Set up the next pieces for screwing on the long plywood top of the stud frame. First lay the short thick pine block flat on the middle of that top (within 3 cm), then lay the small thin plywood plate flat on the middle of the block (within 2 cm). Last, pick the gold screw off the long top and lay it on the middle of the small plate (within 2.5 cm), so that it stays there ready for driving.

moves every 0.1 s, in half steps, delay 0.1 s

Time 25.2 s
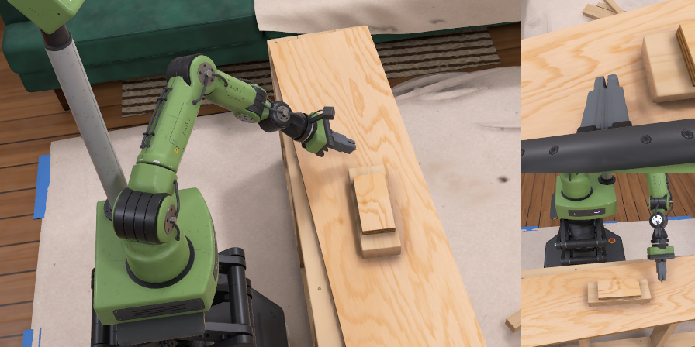C551 R517896580576564507509500400003e432810565

R527466400
R531482390
R531492388
R529494390
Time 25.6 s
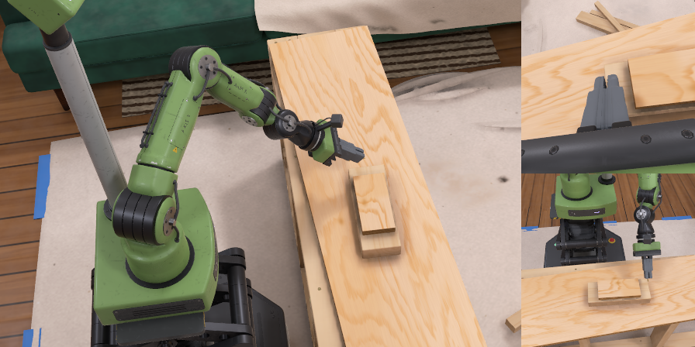C551 R522888562576564506509500400003e437799559

R525500400
R521506416
R513516442
R508520466
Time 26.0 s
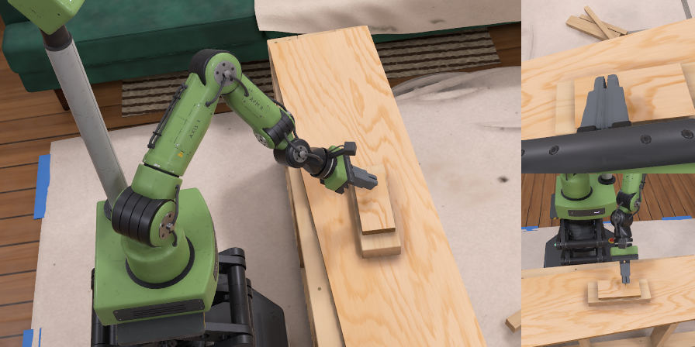C551 R528887542576564506509500400003e448797551

R502516484
hold
hold
hold
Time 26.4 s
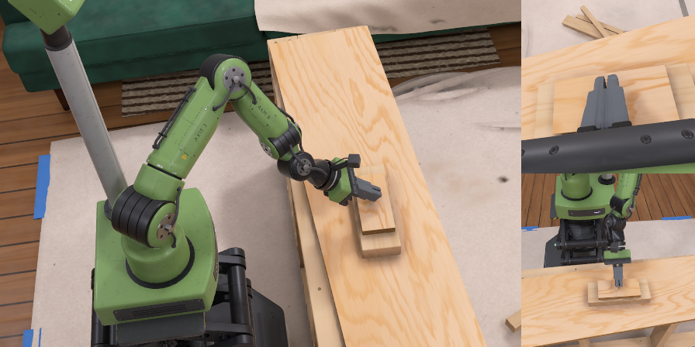C551 R529890537576565506509500400003e452799550

R500508500
R500514500
R500518500
R500516500
R498512500
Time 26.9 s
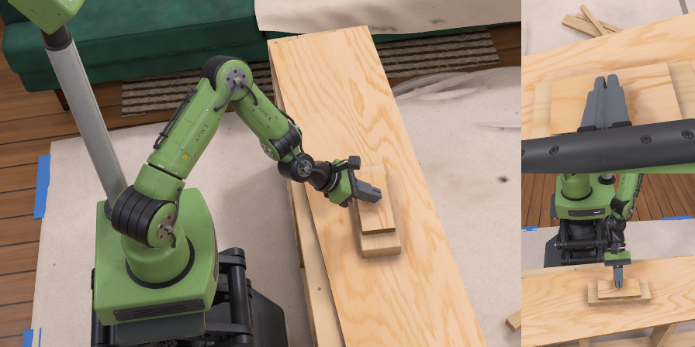C551 R529892537576565506509500400003e452801550

hold
R498500500
hold
hold
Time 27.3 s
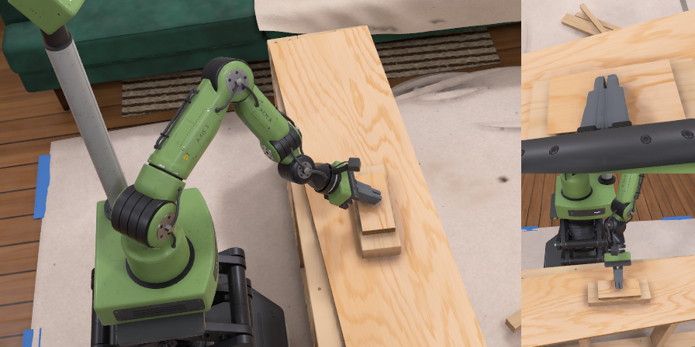C551 R529894538576565506509500400003e453802551

hold
R500502498502500498521
hold
R498502498500500500500
hold
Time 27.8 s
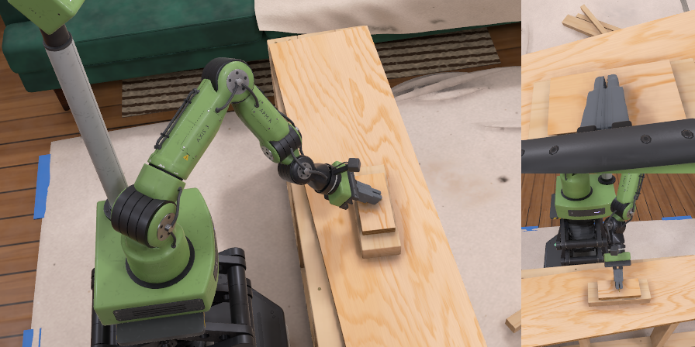C551 R529894538577564507509500400003e453803551

hold
R500500500
R498492500
R492476498
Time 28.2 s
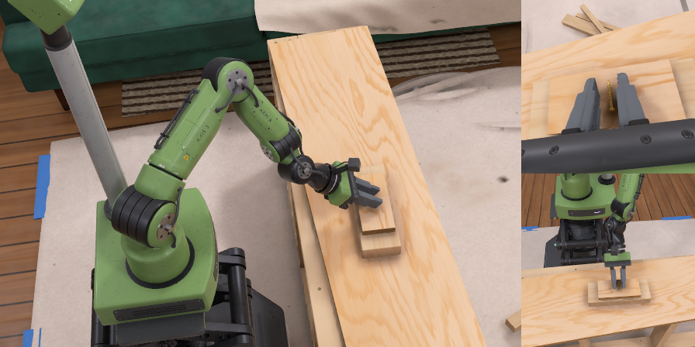C551 R529894538576564507509500400024e453802551

R480454496500500500540
R466436494500500500540
R452430495500500500540
R444434493500500500540
